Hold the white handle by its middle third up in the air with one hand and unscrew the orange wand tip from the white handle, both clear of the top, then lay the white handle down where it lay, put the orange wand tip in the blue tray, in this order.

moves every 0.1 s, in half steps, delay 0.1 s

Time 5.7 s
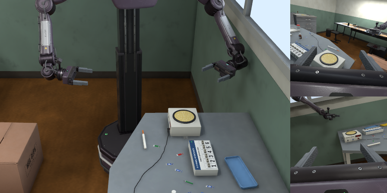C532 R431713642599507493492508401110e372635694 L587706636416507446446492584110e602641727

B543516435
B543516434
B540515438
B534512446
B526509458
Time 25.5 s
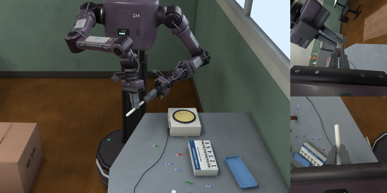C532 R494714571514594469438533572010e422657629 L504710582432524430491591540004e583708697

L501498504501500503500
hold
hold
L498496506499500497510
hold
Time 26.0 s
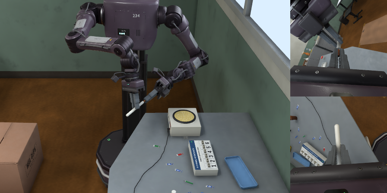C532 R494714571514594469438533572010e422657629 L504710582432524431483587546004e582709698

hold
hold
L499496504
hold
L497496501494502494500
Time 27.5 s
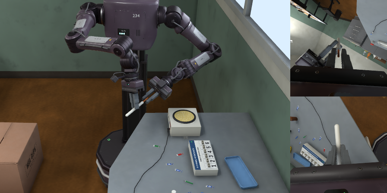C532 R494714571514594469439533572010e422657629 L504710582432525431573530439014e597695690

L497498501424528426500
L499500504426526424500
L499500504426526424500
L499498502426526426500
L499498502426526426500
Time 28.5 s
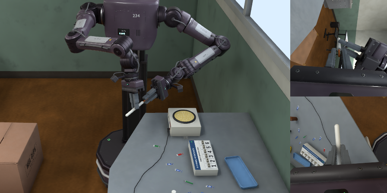C532 R494714571513594469439533572010e422657629 L504710581432524430469405497014e605682682

L499498504426526424500
L497498503426526424500
L497498501426528426500
L499498502426528426500
L499500504426526424500
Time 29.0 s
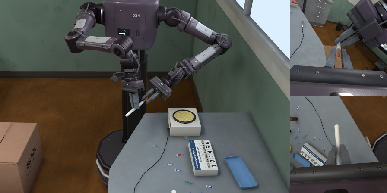C532 R494714571514594469439533572010e422657629 L504710581432524431427469561014e606678679

L499498504424526424486
L499496502424526426500
L497498503431524430500
L497500503458516456500
hold
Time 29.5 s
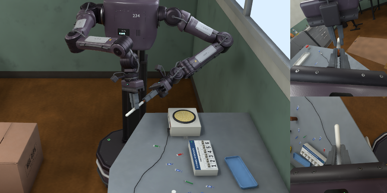C532 R494714571513594469439533572010e422657629 L504710581432524430453559566004e607675677

hold
L499498504500500500500
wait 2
L497498501531488532500
L497498501563478564500
L499500504572474573500
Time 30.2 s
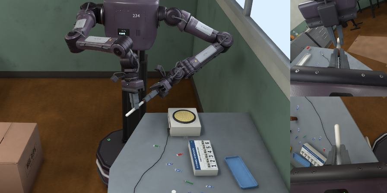C532 R494714571513594469439533572010e422657629 L504710581432524431448550569004e607675677

L499500504574474576500
L499498504574474576500
L499498502574474574500
L497498501574474574500
L497500501574472574500
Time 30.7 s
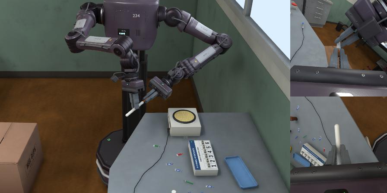C532 R494714571513594469439533572010e422657629 L504710581432524431429454554004e606678680

L499500504574474574500e495512503
L499498504574474576500
L499498502574474576500
L499498502574474574500
L499500502574474574500
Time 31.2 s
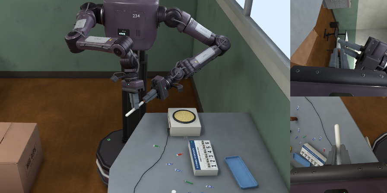C532 R494714571513594468439533572010e422657629 L504710581432524431481403485004e605682682

L499500504574472574500
L499500504574474574500
L497498501574474574500
L499498502574474574500
L499500504574474576500
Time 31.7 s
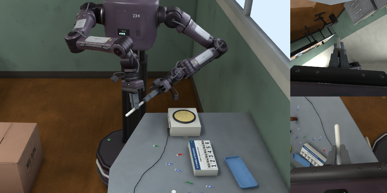C532 R494714571513594468439533572010e422657629 L504710581432525431552449431004e602688685

L499500504574474576500
L499500504574474574500
L499498504574474574500
L499498504574474574500
L499498504574474574500
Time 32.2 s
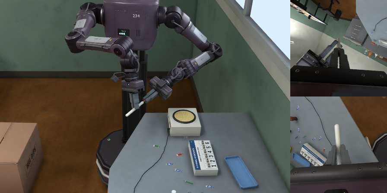C532 R494714571513594468439533572010e422657629 L504710582432524431571546446004e597696690

L501498504574474576500e472528514
L501498504574472576500
L500498506574474574500
L500498506574474574500
L501498504567476569500
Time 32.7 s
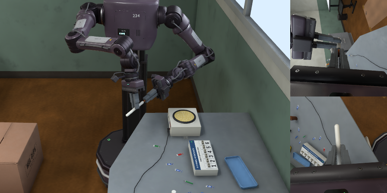C532 R494714571514594469438533572010e422657629 L504710582432525431520597515004e588704695

L499498504540484543500
L499498504514494515500
hold
L501498504
L501498504499500497510
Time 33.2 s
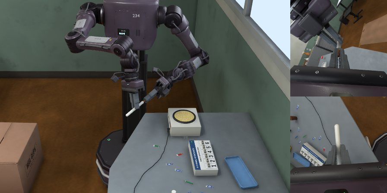C532 R494714571514594469438533572010e422657629 L504710582432524430483587546004e583709698

hold
hold
hold
hold
hold
L497496501494502494500
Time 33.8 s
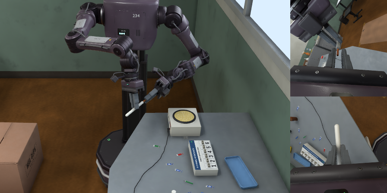C532 R494714571514594469439533572010e422657629 L504710582432524430484587546014e583708698

L497498501469512468500
L496498501440522440500e537474479
L497498501428526427500
L497498501426526426500
L497498501426526426500
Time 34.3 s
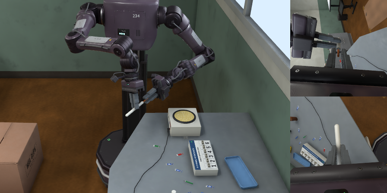C532 R494714571513594469439533572010e422657629 L504710582432524431532595502014e590703695

L497500501426526424500
L497500501426526424500
L497498501426526424500
L499498504426526424500
L499498504426526426500
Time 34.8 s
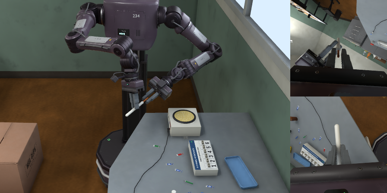C532 R494714571514594469439533572010e422657629 L504710581432525431573530439014e597695690

L497498503426528426500
L497498501426526424500
L499498502424526424500
L499498502424526426500
L499498502426526426500
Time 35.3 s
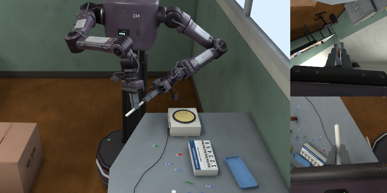C532 R494714571514594469439533572010e422657629 L504710581432524431542435437014e603687685

L499500504426526424500
L499498504426526424500
L497498503426526426500
L497498503426526426500
L499498502426526424500
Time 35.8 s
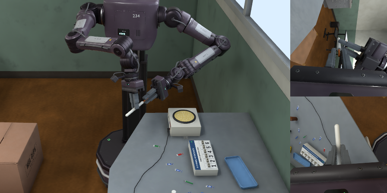C532 R494714571513594469439533572010e422657629 L504710582432524431469405497014e605682682

L499498502426526424500
L499498502424526426500
L499498504424526426500
L497498503426526424500
L497498503426526424500
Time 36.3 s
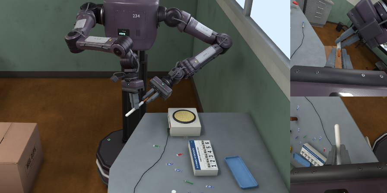C532 R494714571513594469439533572010e422657629 L504710582432524430427470561014e607678679

L499498502426528424486
L499498502426528424500
L497498503431524430500
L497500503457514458500
L499500502486506487500
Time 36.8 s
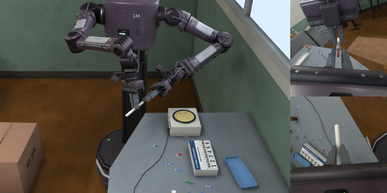C532 R494714571513594469439533572010e422657629 L504710582432524430453559566011e607675677

L499498504499502497500
hold
hold
hold
L497500501531488532500
L497500501563478564500
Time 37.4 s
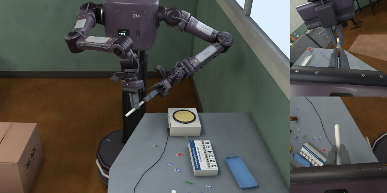C532 R494714571514594469439533572010e422657629 L504710582432524431456562565004e608674677

L499500504572474573500
L499498504574474574500
L499498504574474576500
L499498504574472576500
L497500503574472574500
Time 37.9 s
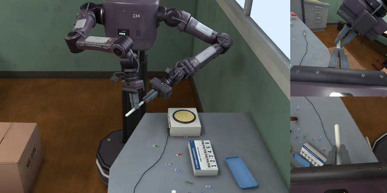C532 R494714571513594469439533572010e422657629 L504710582432524431427473562004e607677679

L497498501574474574500e495510503
L499498502574474576500
L499500502574474576500
L499500504574474574500
L499498504574474574500
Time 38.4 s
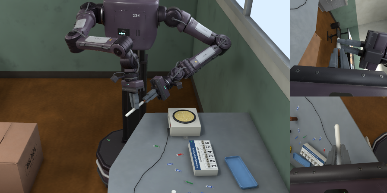C532 R494714571513594468439533572010e422657629 L504710581432524431467406500004e606680681

L499498502574474574500
L497498501574474574500
L499500502574472574500
L499500504574472574500
L499500504574474574500
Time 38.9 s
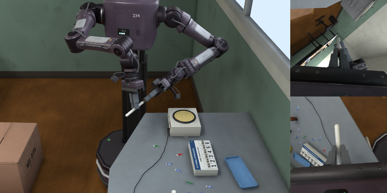C532 R494714571513594468439533572010e422657629 L504710581432524431540433438004e603686685

L499498504574474576500
L499498502574474576500
L497500501574474574500e482528511
L499500504574474574500
L501498504574474574500
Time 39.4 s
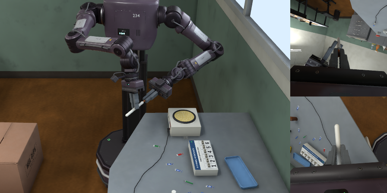C532 R494714571513594468439533572010e422657629 L504710581432524431573527438004e599693689

L501498504574474574500
L501498504574474576500
L500498506574472576500
L500498506574474574500
L499498504572474573500e467528510
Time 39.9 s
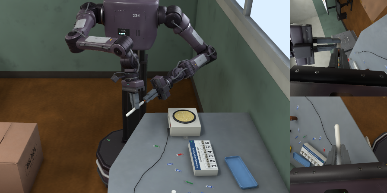C532 R494714571514594469439533572010e422657629 L504710582432524431534594500004e591702694

L499498504567476569500
L501498504542486544500
L501498504514496513500
hold
hold
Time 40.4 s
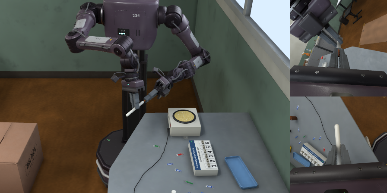C532 R494714571514594469439533572010e422657629 L504710582432524431484587546004e584707697

L499498504498500499510
hold
hold
hold
hold
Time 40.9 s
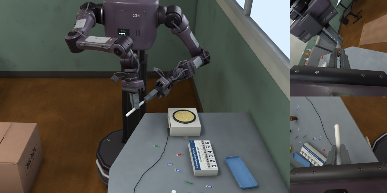C532 R494714571513594468439533572010e422657629 L504710582432524431484587546013e584707697

hold
L497496503494502494500
L497496501469512468500
L497498501440522440500
L497500501428524427500
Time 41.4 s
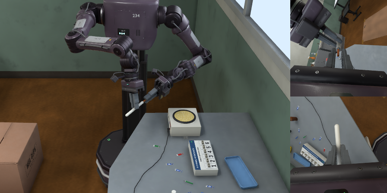C532 R494714571514594469439533572010e422657629 L504710582432524431502595531014e586706696

L497498501424526426500
L497498501424526424500
L497500501426526424500e532468473
L497498501426526426500
L497498501426526426500
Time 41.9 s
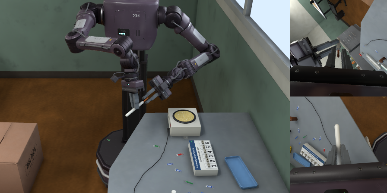C532 R494714571513594469439533572010e422657629 L504710582432524431565565459014e595698692

L497498503426526424500
L499498504426526424500
L499498502426526424500
L499498502426526426500
L499500504426526426500
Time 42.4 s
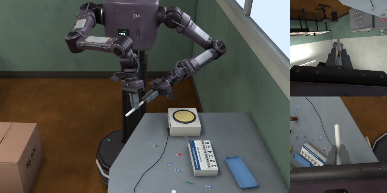C532 R494714571514594469439533572010e422657629 L504710582432525431563470428014e601689687

L499500504426526424500
L497498501426526424500
L497498501426526426500
L499498504426526426500
L499498504424526424500
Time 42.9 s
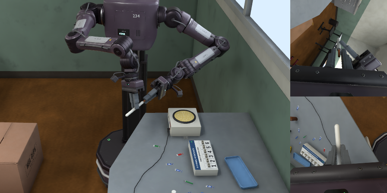C532 R494714571514594469439533572010e422657629 L504710581432524430499405468014e605683683

L497498503424526424500
L499500504426526424500
L499498502426526424500
L497498501426528424500
L497498503426528426500
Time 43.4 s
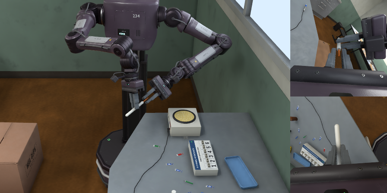C532 R494714571513594469439533572010e422657629 L504710582432524430435435540014e606679680

L499498504426526426500
L499498502426526426500
L499498502426526424486
L499498502426526424500
L497498503431526430500
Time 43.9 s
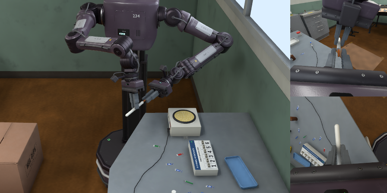C532 R494714571513594469439533572010e422657629 L504710581432524430437530572014e607675678

L497500503457516458500
L499500504486506487500
hold
hold
hold
hold
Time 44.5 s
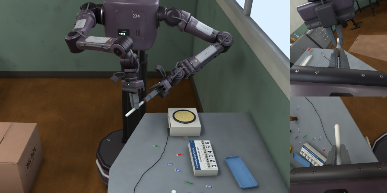C532 R494714571513594469439533572010e422657629 L504710582432524431456562565004e608674677

L497498501531488532500
L497498503563476564500
L499498504572474573500
L499498504574474574500
L497498501574474574500
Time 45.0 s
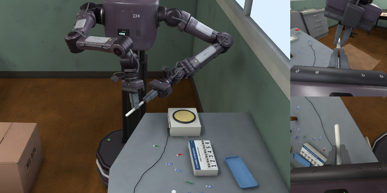C532 R494714571513594469439533572010e422657629 L504710582432524431429503570004e607676678

L497498501574474576500
L499498504574474576500
L499498504574474574500
L499498504574474574500e495510503
L499498502574474574500
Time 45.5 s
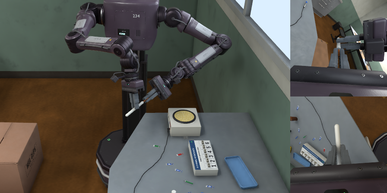C532 R494714571513594469439533572010e422657629 L504710582432524431448417522004e606679680

L497500501574474574500
L499500502574472574500
L499500504574472574500
L499498504574474574500
L499498502574474576500
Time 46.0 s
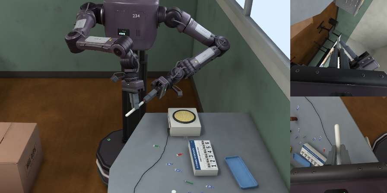C532 R494714571513594468439533572010e422657629 L504710582432524431519415452004e605683683

L499498502574474576500
L497500501574474574500
L497500503574474574500
L499500504574472574500
L499498504574474574500
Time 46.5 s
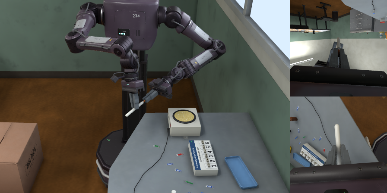C532 R494714571513594468439533572010e422657629 L504710582432524431571497430004e601690687

L499498504574474576500
L499498504572474575500e478528514
L501498504572474573500
L501498504574474574500
L501498504574474576500
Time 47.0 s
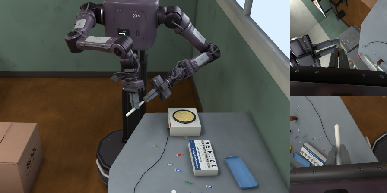C532 R494714571514594469438533572010e422657629 L504710582432524431553582477004e596697692

L500498506574474576500
L501498504574474576500
L499498504569476570500
L499498504543486542500
hold
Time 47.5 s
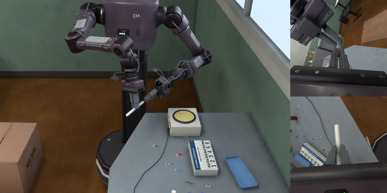C532 R494714571514594469439533572010e422657629 L504710582432524431487589544004e586706696

hold
L501498504500500500500
hold
hold
L499498504499500497510
hold
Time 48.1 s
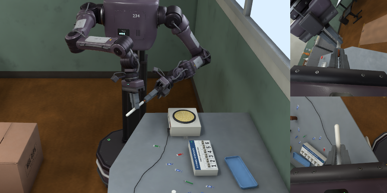C532 R494714571514594469439533572010e422657629 L504710582432524431483587547004e585707697

hold
hold
hold
hold
L499496502494502494500
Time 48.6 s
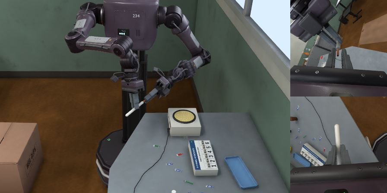C532 R494714571514594469439533572010e422657629 L504710582432525431484587547014e585707697

L497498501467512468500
L496498501438522439500e534472482
L497498501428526427500
L497498501426526426500
L497500501426526426500
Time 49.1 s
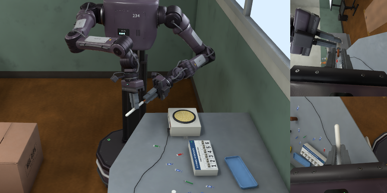C532 R494714571514594469439533572010e422657629 L504710582432525431525596510014e591702694

L497500501426526424500
L497498503426526424500
L497498503426526426500
L497498503426526426500
L499498502424526424500
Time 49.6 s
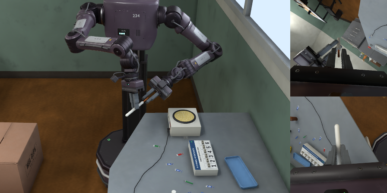C532 R494714571514594469439533572010e422657629 L504710582432524431572540443014e598694690

L499498502426526424500
L499498502426526424500
L499498504426526424500
L497500503426526426500
L497498503426528426500
